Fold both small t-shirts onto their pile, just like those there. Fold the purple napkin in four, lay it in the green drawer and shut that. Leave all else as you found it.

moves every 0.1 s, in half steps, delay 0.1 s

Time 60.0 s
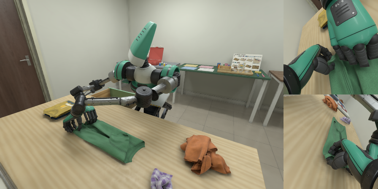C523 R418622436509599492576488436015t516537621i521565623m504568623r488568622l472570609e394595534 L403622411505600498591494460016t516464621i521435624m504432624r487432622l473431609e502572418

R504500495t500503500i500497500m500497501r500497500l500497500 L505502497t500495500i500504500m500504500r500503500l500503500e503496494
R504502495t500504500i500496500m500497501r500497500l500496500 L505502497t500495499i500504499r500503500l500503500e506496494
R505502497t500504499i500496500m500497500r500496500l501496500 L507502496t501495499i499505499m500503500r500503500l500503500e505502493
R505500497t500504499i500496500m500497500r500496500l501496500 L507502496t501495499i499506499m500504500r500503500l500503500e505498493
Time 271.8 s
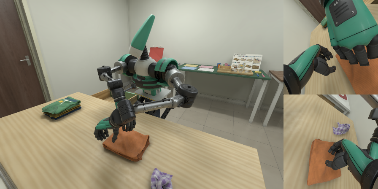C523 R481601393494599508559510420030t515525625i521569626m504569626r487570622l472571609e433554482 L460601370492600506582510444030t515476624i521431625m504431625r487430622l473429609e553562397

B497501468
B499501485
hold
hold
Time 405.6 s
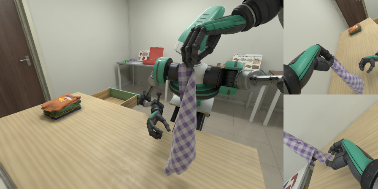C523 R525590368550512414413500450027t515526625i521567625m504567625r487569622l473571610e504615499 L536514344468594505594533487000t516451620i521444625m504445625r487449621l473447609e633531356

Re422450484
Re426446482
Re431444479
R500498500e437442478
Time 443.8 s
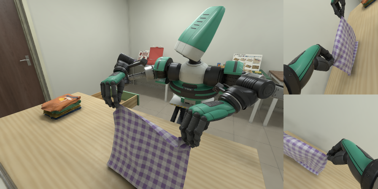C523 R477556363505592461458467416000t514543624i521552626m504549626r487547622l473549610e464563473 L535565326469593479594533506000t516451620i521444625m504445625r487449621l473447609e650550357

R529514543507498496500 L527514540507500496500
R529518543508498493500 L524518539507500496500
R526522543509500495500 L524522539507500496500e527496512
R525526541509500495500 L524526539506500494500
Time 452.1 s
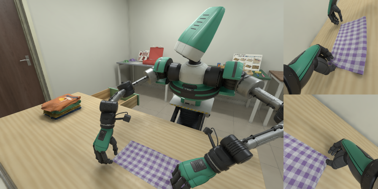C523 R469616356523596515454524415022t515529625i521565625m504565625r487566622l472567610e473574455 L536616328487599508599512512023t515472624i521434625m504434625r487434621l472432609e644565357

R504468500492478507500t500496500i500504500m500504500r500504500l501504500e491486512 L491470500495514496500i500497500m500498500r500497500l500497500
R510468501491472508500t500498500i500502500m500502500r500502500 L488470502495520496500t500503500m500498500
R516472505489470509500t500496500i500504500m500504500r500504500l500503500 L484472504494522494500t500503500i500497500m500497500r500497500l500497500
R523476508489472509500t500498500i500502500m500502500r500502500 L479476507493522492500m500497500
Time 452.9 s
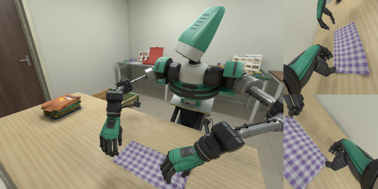C523 R476606358507600507487507401036t515522625i521573625m504573625r487573622l472575610e470573462 L529606330496600502599504484037t514479624i521427625m504427625r487427621l472425609e632561354

R519498510497490502500t500498500 L490496506
hold
hold
hold
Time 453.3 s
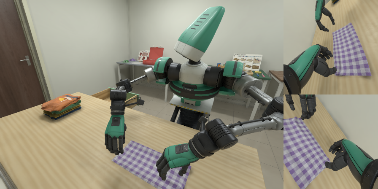C523 R479605360505600505493505400040t515519625i521574625m504574625r487575622l472577610e469573465 L527605331497600500598503479040t514481624i521426625m504426625r487425621l472424609e629561354

R505498509500492500500 L493500499500504500500m500499500r500499500l500499500
R513498518498484501500m500501500r500501500l500501500 L483500498500506500500t501501500i500499500
R516500525498480501500 L478500498500508500500l500499500
R518500529498478501500t500499500i500501500 L477498497500510500500t500501500i500499500m500499500r500499500l500499500e469494502
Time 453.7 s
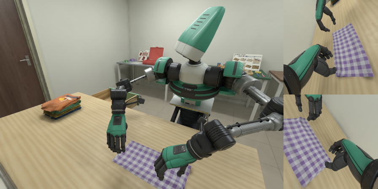C523 R481605362504600504501504400040t515519625i521574625m504575625r487575622l472577610e468573466 L525606330498600501597503476041t515481624i521425625m504425625r487425621l472423609e626561354

R523498528498476501500 L476500498500512500500t500501500i500499500l500499500
R525498527498472501500t500499500i500501500r500501500l500501500 L473500501500512500500t500502500i500498500m500498500r500498500l500498500
R527500528498470501500 L472502504500512500500i500499500m500499500
R529500527497470499500t500499500i500501500m500501500 L473502506499514498500i500499500m500499500
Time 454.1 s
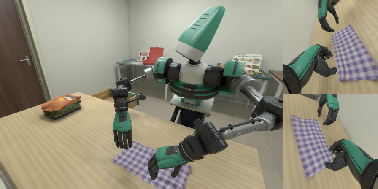C523 R486605368503600503520503402042t515518625i521575625m504575625r487576622l472578610e467574471 L520606330498600501595503468044t515483624i521424625m504424625r487423621l472421609e618560355

R530498525497468499500 L473502508497514499500
R530500520498466501500t500499500i500501500m500501500r500501500l500501500 L471502514498512501500
R530500517498466501500 L471504518500508500500
R530500513498466501500t500499500i500501500m500501500 L472506523500506500500
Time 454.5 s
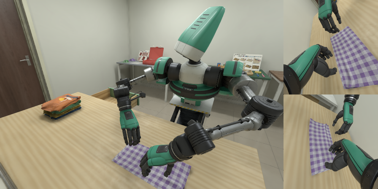C523 R492605373501600502544501410044t515518625i521576625m504576625r487577622l472579610e467575474 L513606333498600501591502459045t515483624i521423625m504423625r487423621l472421609e610561356

R530498508498464501500e501498490 L468508525500506500500
R530500504497466499500 L467508528501506502500
R533502498497470499500 L471510526501504502500
R541506491499474498500 L475512521498504501500
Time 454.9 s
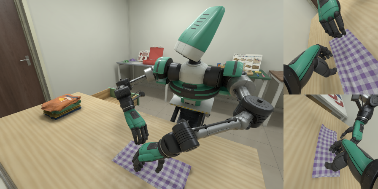C523 R499605375500600500565500424045t515517625i521577625m504577625r487577622l472579610e467575473 L507608338498600502589503455045t515483624i521423625m504423625r487423621l472421609e603562359

R551510481499476498500 L480512518498506501500
R558518472499478498500 L485512515
R555524471499480498500 L491514509500502500500
R546524476497484499500 L496516505
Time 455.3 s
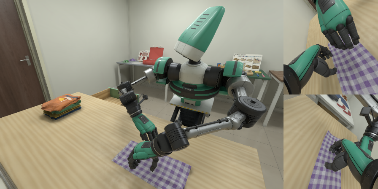C523 R510608370502600500578498437045t515517625i521577625m504577625r487577622l472579610e471578465 L503611342498600501588502452045t515483624i521423625m504423625r487423621l472421609e599563360

R532526484497490499500 L497518504
R519526489499494498500 L497520504e497502502
R510528494 L499518503
R507526496 L500514500
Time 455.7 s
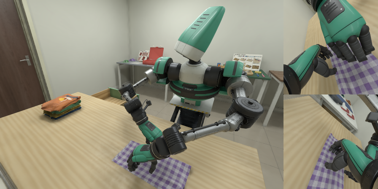C523 R516614367503600499582497443045t515517625i521577625m504577625r487577622l472579610e474581459 L502616342498600501588502452045t515483624i521423625m504423625r487423621l472421609e598564361

R505516497 L500510500
hold
R501500502
hold
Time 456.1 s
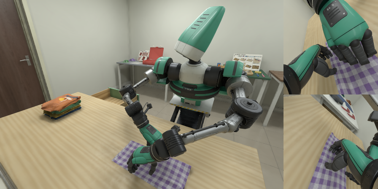C523 R517617366503600499582497443045t515517625i521577625m504577625r487577622l472579610e475582459 L502617342498600501588502452045t515483624i521423625m504423625r487423621l472421609e598565362

L501500502
R500504500 L501504502
R500508500 L502508499
R500512500 L502512499
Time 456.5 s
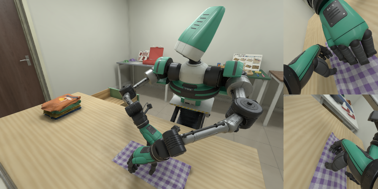C523 R517618366503600499582497443045t515517625i521577625m504577625r487577622l472579610e475582459 L502618343498600501588502452045t515483624i521423625m504423625r487423621l472421609e598565362

R502512499 L500514500
R502514499 L500514500
R503514501501500502500 L502512499
R501512502 L503510501
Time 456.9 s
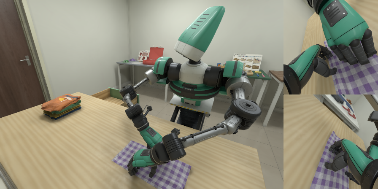C523 R517621366503600499582497443045t515517625i521577625m504577625r487577622l472579610e476583459 L502621342498600501588502452045t515483624i521423625m504423625r487423621l472421609e598566362

R500508500 L503510501
R500506500
L500508500
Lt501501501
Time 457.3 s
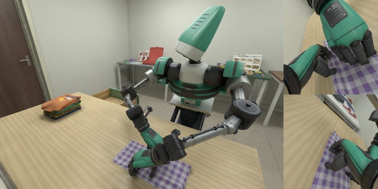C523 R517622366502600499582498443045t514517624i521577625m504577625r487577622l472579610e476584459 L502622342498600501588502452045t514483624i521423625m504423625r487423621l472421609e598567362

Rt501499500
hold
Rt501502500i500498500m500498500r500498500l500499500 Lt501499500i500502500m500502500r500502500l500502500
Rt501507500i500497500r500494500l500495500 Lt501493499i500504500r500506500l500506500
Rt502515498i500493499m500496499 Lt502486497i500507499m500503499
R500504500499500498500t502520496i500491499m500495499r500496500l500495500 Lt502480496i500509498m500505499r500504500l500504500
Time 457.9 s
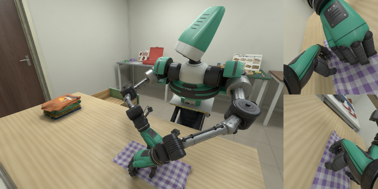C523 R517622366502600499582498443043t514518624i521575625m504576625r487575622l472577610e476584459 L502622342498600501588502452043t514483624i521425625m504424625r487425621l472423609e598567362

Rt501518496i500491499m500494499r500497500l500496500 Lt502483496i500508498m500505499r500503500l500503500
Rt501511497i500493499m500494499r500496500l500495500 L502504499501500502500t501489498i500507499m500505500r500504500l500504500
R498500501499500498500t500507499i500494499m500494500r500495500l500495500 Lt500494499i500506500m500505500r500504500l501504500
Ri500495499r500495500l500495500 L502504499501500502500t500496500i500505500m500504500r500504500l501504500
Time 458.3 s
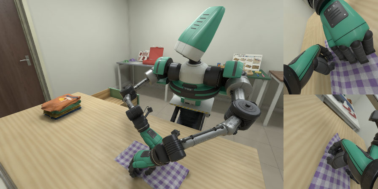C523 R517622366502600499582497443014t516538620i521565624m504569624r487569622l472571610e476584459 L502622342497600501588503452016t517463620i521435623m504430624r487431621l472429609e598567362

Rt500503500i500496500m500496500r500495500l501496500 Lt500496500i499505500m500504500r500504500l500504500
R500500500499500498500t500503499i500496499m500496499r500496500l501496500 Lt500496499i499505499m500504500r500504500l500504500
Rt500504499i500496499m500496499r500496500l500496500 L502504499502500499500t500495499i500505499m500504500r500504500l500504500
Rt500504499i500496499r500497500 L502502499503500501500t500495499i500505499m500504500r500504500l500504500
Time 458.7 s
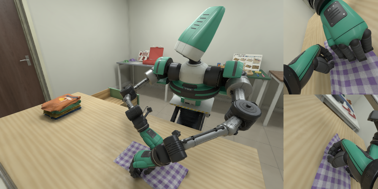C523 R517622366503600498582496443004t516543620i521560623m504563624r487563622l473565610e476584460 L502622342496600502588504452007t517459620i520439624m504435624r487436621l472434609e598568362

R500498500499500498500m500498500l500498500 L502502499501500502500m500503500
Rt500504499i500497500m500498500r500498500l500498500 Lt500495499i500505499m500503500r500503500l500503500
R500500500497500499500i500496500m500498500r500498500 Lt500494498i500506499m500503500r500503500
Rt500505499m500498500r500498500l500498500 L500502500501500502500m500503500l500502500
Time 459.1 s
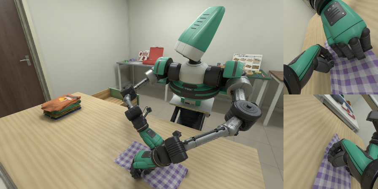C523 R517622366504600498582495443000t516544620i521558623m504560624r487560622l472562610e476584460 L502622342495600503588505452003t517457621i521441624m504439624r487440621l472438609e599568362

R500500500499500498500i499495499m500497500r500498500l500498500 Lt500493497i500506498m500504499r500502500l500502500
Rt501506498i499494498m500497500r500498500l500497500 L502504499501500502500t500492497i500507498r500502500l500502500
R500500500499500498500t501507498m500497500r500497500 L502504499501500502500
Ri500493498l500498500 L502502499501500502500m500503499l500501500
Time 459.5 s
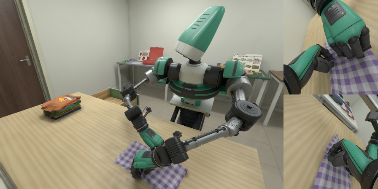C523 R517622366505600496582494443000t516545621i521558624m504558624r487557622l472559610e476585461 L502622342494600503587507452001t516457621i521442624m504440624r487443621l472441609e599568362

R498500501499500498500m500497499 Lr500501500l500501500
Rt501508497i500492498r500499500l500498500 Lt501491497m500503499
Rm500496499r500498500
Ri499492497 Li499507498
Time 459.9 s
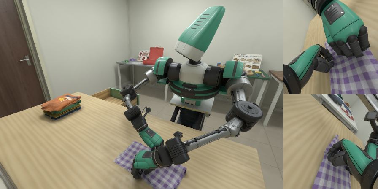C523 R517622366506600496582492443000t516545621i521557625m504557624r487555622l472556610e476585461 L502622342493600504587508452001t516457621i521442624m504441624r487444621l472442609e599569362

Rt501509497i499491497 Lm501504499r500501500l500501500
Rl500499500
Rr500499500 Li500508497
Rt501510496m501496499l500499500 Lt501490497m500504499
R500496500i499490497 L500498500
R500488500r500499500l501499500 L500490500l500501500
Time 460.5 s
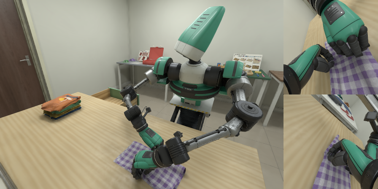C523 R517622366506600496582492443000t516545622i521557625m504556625r487553622l472555610e476585461 L502622342493600504587508452000t516457622i521442625m505441625r487445621l472443609e599569362

R502480499m500496498e493486495 L500482500i499509497m500505498r500501500
R502474499501500502500t501511495i500490496m500496498r500499500 L498476501499500498500t500490496
R500472500 L500472500
R500472500501500502500 L500472500499500498500r500501500l500501500
